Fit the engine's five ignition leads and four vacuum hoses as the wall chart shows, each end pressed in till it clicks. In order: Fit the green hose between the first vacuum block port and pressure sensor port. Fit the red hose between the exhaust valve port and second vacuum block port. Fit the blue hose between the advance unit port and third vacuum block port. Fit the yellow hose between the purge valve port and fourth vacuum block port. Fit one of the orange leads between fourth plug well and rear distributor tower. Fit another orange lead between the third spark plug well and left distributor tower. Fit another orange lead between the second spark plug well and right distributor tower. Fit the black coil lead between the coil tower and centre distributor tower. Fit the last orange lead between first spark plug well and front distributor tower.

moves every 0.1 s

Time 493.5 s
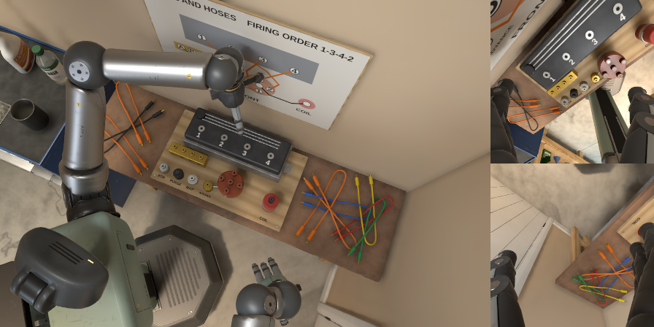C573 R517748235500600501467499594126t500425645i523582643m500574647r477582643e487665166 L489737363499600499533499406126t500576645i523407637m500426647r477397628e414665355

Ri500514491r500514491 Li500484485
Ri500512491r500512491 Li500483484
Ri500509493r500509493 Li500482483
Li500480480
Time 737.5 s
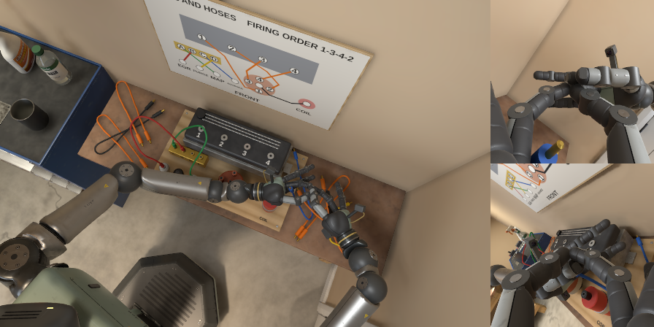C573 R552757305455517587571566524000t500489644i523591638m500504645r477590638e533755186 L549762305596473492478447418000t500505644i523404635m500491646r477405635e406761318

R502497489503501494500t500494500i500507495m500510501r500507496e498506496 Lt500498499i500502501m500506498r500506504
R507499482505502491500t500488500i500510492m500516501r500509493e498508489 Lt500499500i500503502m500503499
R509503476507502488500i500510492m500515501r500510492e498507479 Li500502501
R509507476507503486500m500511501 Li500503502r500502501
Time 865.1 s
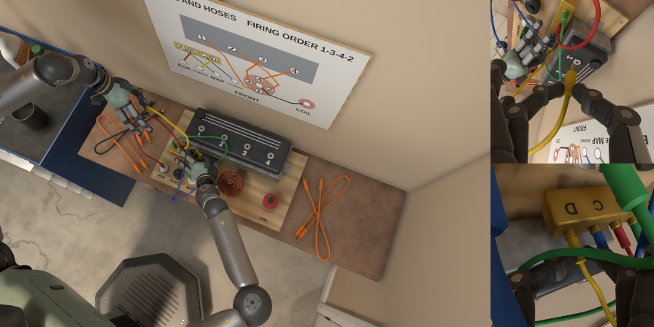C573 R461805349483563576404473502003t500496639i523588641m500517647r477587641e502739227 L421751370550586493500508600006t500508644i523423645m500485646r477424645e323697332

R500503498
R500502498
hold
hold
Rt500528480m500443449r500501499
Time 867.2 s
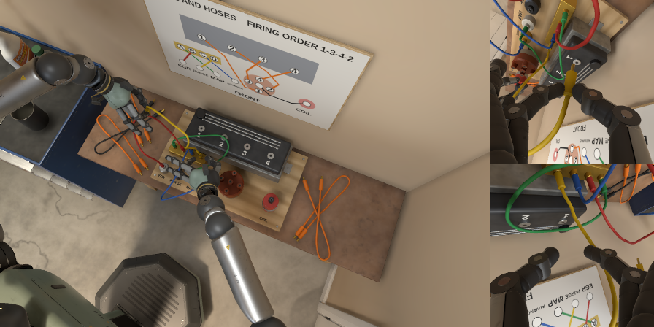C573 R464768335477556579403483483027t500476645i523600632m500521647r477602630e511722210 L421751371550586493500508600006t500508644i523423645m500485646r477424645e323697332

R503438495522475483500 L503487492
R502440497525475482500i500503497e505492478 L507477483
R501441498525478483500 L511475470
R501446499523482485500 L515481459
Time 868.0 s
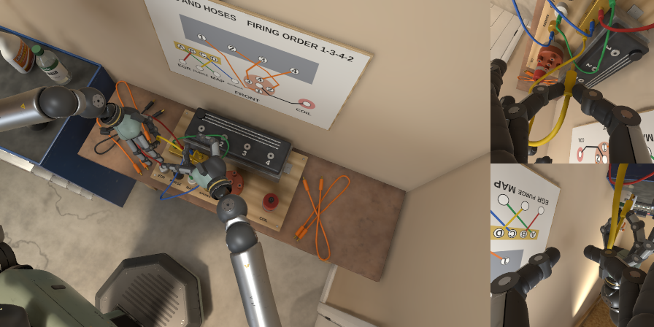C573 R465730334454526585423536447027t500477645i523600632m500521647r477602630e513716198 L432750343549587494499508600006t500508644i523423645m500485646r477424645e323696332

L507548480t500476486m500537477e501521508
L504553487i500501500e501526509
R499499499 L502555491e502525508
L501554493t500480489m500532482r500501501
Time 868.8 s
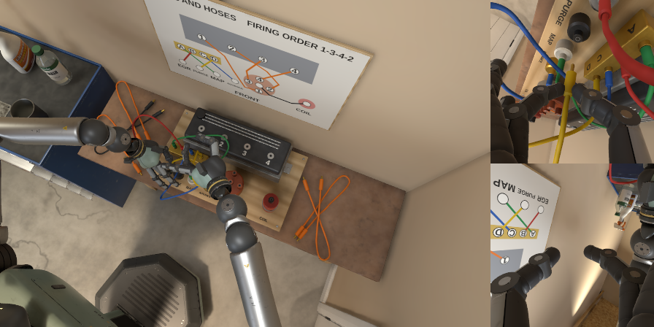C573 R464730334454526585423536447027t500477645i523600632m500521647r477602630e513716198 L435792337549587494498508600005t500508644i523423645m500485645r477424645e325715337

L499517499t500482491i500503501m500529485
Li500501500r500500501
Lr500499500
hold
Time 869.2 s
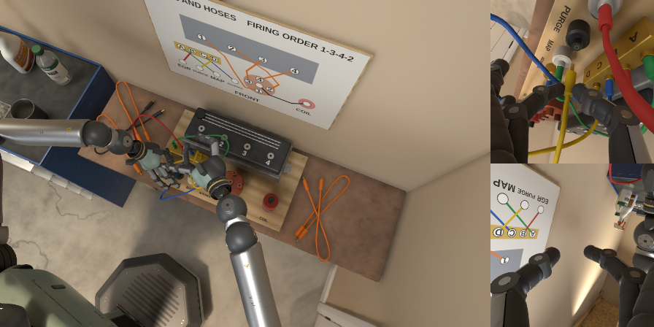C573 R464730334454526585423536447027t500477645i523600632m500521647r477602630e513716198 L435794337549587494498508600006t500509644i523425646m500485646r477424646e325717338

L499499500i500498499r500499499
hold
L499503500500500497500
L497508499500500493500
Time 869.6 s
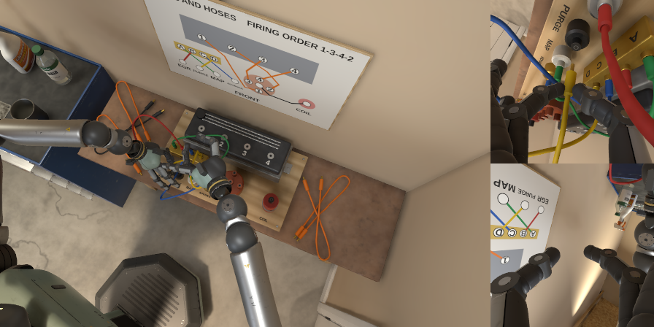C573 R465730334454526585423536447027t500477645i523600632m500521647r477602630e513716198 L435796337552585494499508600006t500509644i523423645m500485646r477423645e324718338

L496513500500500493500
L497514500e496507500
L499511499e500504501
L500504499e501504501
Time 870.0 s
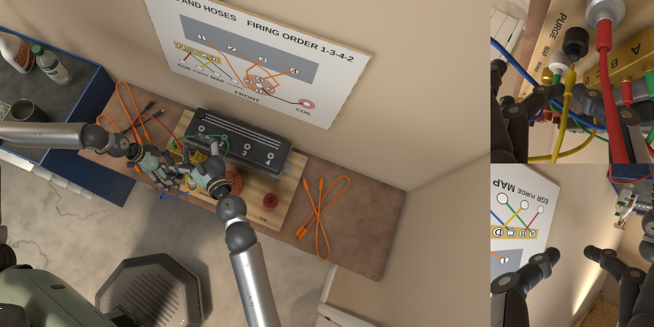C573 R464730334454526585423536447027t500477645i523600632m500521647r477602630e513716198 L434801337556583493499509600006t500509644i523423645m500485646r477423645e320722338

Le502500500
Re499499502
hold
hold
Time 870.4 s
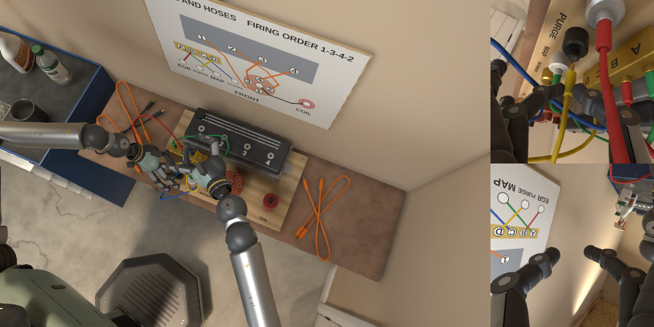C573 R464729334454526585423536447027t500477645i523600632m500521647r477602630e513715198 L434801337556583494499508600006t500509644i523423645m500485646r477423645e320721338

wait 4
L499499499
hold
hold
L499501499501500501500
L500503499501500502500
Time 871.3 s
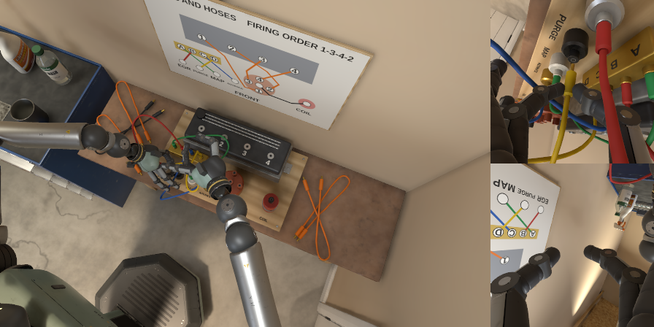C573 R464730334454526585423536447027t500477645i523600632m500521647r477602630e513715198 L434801337555583494499508600006t500509644i523423645m500485646r477423645e321721338

L500505499
L499506499
L499506499
L499505499
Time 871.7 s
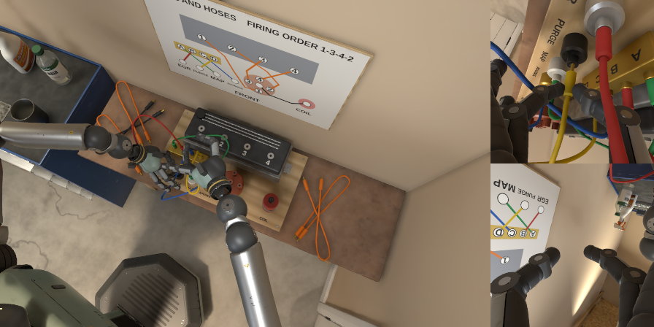C573 R464730334454526585423536447027t500477645i523600632m500521647r477602630e513715198 L434803337555584494499508600006t500508644i523423645m500485645r477423645e322722338

L499506499t500477487m500535480r500499500
Lt500473483m500540474
Lt500470480m500544469
Lt500467476m500548463
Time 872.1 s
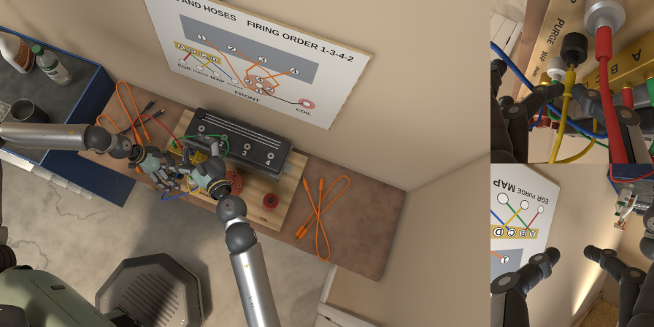C573 R464730334454526585423536447027t500477645i523600632m500521647r477602630e513715198 L434803337555583494499507600005t500507643i523423645m500485645r477422645e322722338

L498505499t500465473m500551457
L498506499t500464471m500553453
L498508499m500553454
L498510499
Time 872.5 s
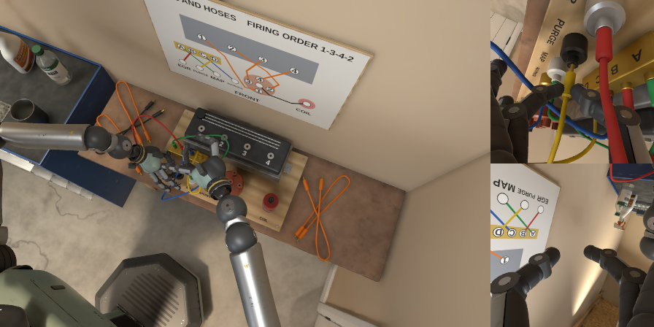C573 R464730334454526585423536447027t500477645i523600632m500521647r477602630e513715198 L434804337555583494499508600004t500506642i523423645m500484645r477422645e322723338

hold
hold
hold
L498503499
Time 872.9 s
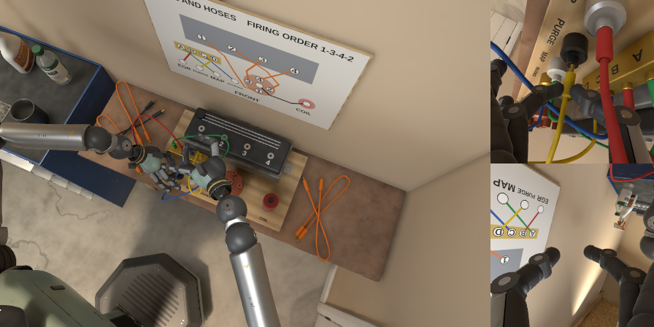C573 R464730334454526585423536447027t500477645i523600632m500521647r477602630e513715198 L434804337555583494499508600004t500506642i523423645m500484645r477422645e322723338

L499497499
L500494499
L500493499
Lt500469478i500501501m500550461r500502501
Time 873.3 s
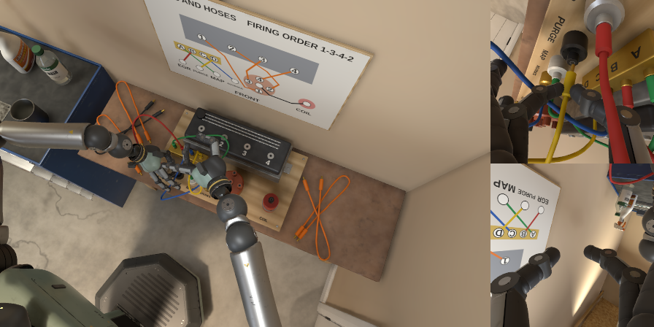C573 R464730334454526585423536447027t500477645i523600632m500521647r477602630e513715198 L434802337554584494499508600004t500506642i523423645m500484645r477422645e322722338

L499497498t500473482i500505502m500545469r500505502
Lt500477487i500506503m500539477r500506502
Lt500482491m500531484
Lt500483491i500500501m500530485r500501500
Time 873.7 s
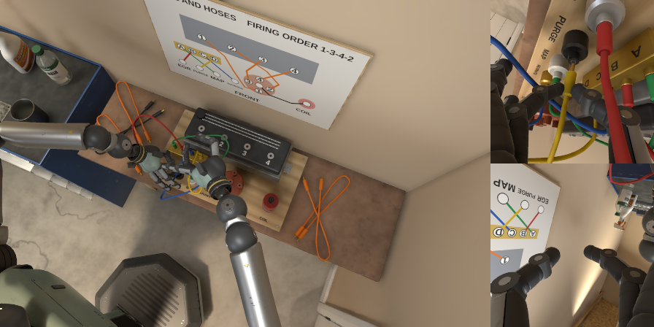C573 R464730334454526585423536447027t500477645i523600632m500521647r477602630e513715198 L434802337554584494499508600006t500508643i523428647m500484646r477428647e322722338

Li500497499r500497499
L500500500498500498500
L500503501495500495500i500497498r500496499
L500505502495500495500
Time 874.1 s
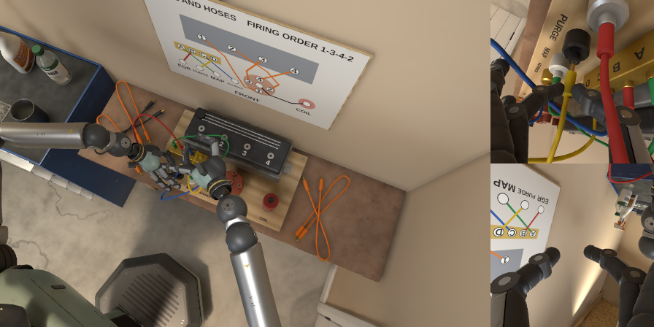C573 R464730334454526585423536447027t500477645i523600632m500521647r477602630e513715198 L434803337558581490499512599006t500508643i523425646m500484646r477424646e320723338

L500505501
L500505499
L500507498
L499507499t500478487i500499500m500535479r500499499
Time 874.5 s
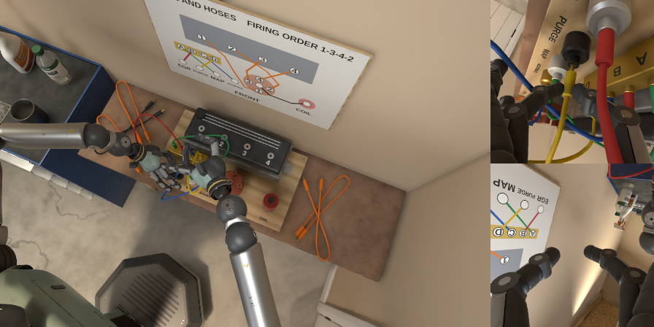C573 R464730334454526585423536447027t500477645i523600632m500521647r477602630e513715198 L435804338559580490500513599006t500508643i523424645m500484646r477423646e320725338

L499505499t500474484m500541474
Lt500471480m500545468
Lt500468477m500549462
Lt500465473m500552456
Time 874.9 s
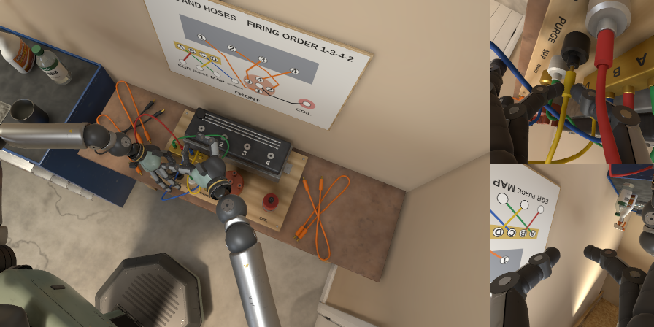C573 R464730334454526585423536447027t500477645i523600632m500521647r477602630e513715198 L435805338559580490500513599005t500507643i523422645m500484646r477422645e320726338

Lt500464472m500553453
L498504499
L498505500
L497510500
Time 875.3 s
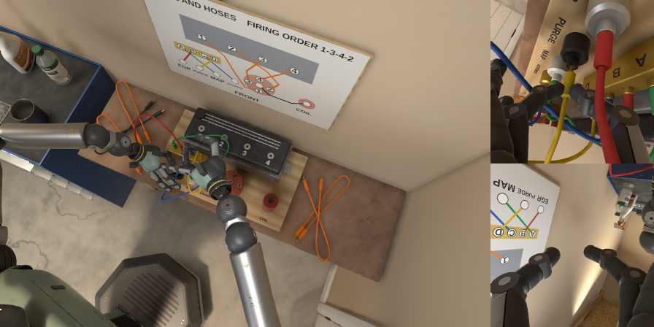C573 R464730334454526585423536447027t500477645i523600632m500521647r477602630e513715198 L435805338559580490500513599004t500506642i523423645m500484646r477422645e320726338

L497516500
L497517500
L497520499
hold
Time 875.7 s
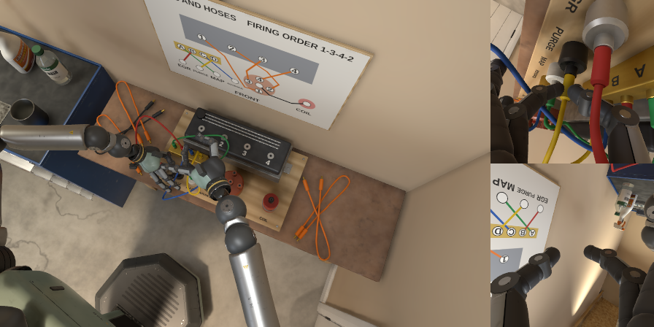C573 R464729334454526585423536447027t500477645i523600632m500521647r477602630e513715198 L434808338560579490500513599002t500504641i523423645m500484645r477422645e319728338

Lt500468475
hold
L499511499
L500505499
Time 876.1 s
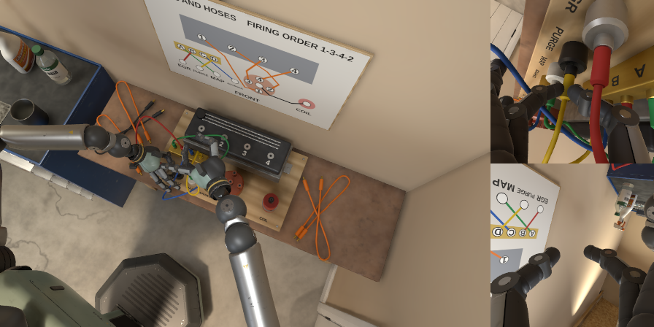C573 R464730334454526585423536447027t500477645i523600632m500521647r477602630e513716198 L434808338560579489500514599002t500504641i523423645m500484645r477422645e319728338

L501501499500499501500
L501501499
L501501499
hold
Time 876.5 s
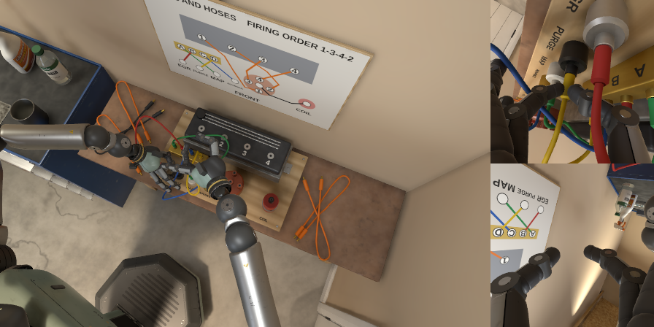C573 R464730334454526585423536447027t500477645i523600632m500521647r477602630e513715198 L434807338559580489499514599002t500504641i523423645m500484646r477422645e319727338

hold
Lt500469476i500499499m500553455
Lt500481488i500491495m500541474r500492496
Lt500504500i500484491m500514494r500483491
Lt500518504i500482489m500496501r500482489
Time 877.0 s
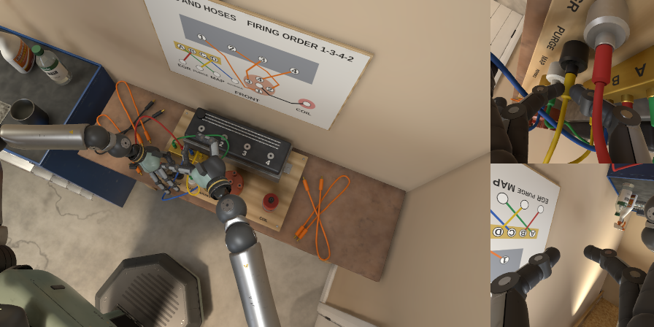C573 R464730334454526585423536447027t500477645i523600632m500521647r477602630e513715198 L434807337559580489499514599005t500507642i523412640m500485646r477411640e319727338

Lt500519504i500486491m500494501r500485490
Lt500519503i500489492m500493501
Lt500509501i500492494m500494501
Lt500502500m500498500r500496496
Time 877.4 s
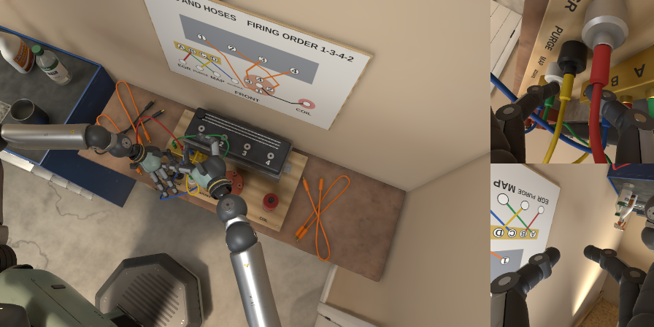C573 R464730334454526585423536447027t500477645i523600632m500521647r477602630e513715198 L434808338559580490499513599029t500525645i523398630m500478647r477401632e319727338

L497496498m500501500r500496496
L490484500
L486469501
L487454500e487478495
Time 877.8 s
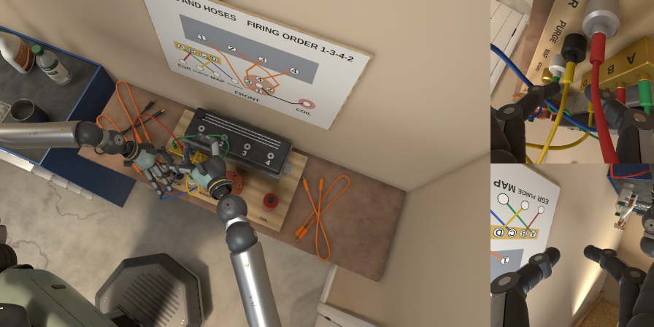C573 R464730334454526585423536447027t500477645i523600632m500521647r477602630e513715198 L430799338559580490499513599027t500523645i523397629m500479647r477401633e315725337

L491445497
L495439497500500499500
L497438497499501498500
L497438498498501495500
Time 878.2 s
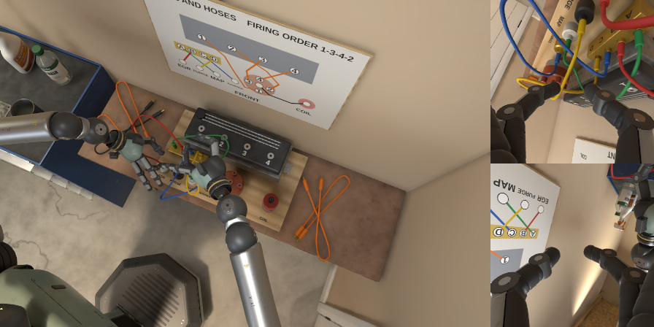C573 R464730334454526585423536447027t500477645i523600632m500521647r477602630e513716198 L428773337561578489500514599026t500523645i523397629m500479647r477401633e309715334

L498438499498500493500e488483493
L498439499498501492500
L499439498498501491500
L499442499498501492500
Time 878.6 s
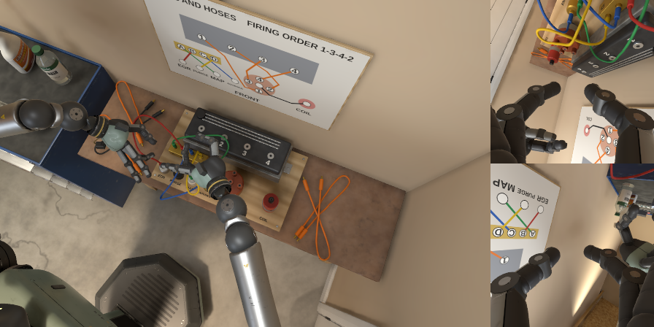C573 R464730334454526585423536447027t500477645i523600632m500521647r477602630e513715198 L427747337570570486502517599026t500523645i523397629m500479647r477401633e303709331

L499447499498500493500
L500455499498500495500
L500467499499500496500e502491498
L500482499e501492498
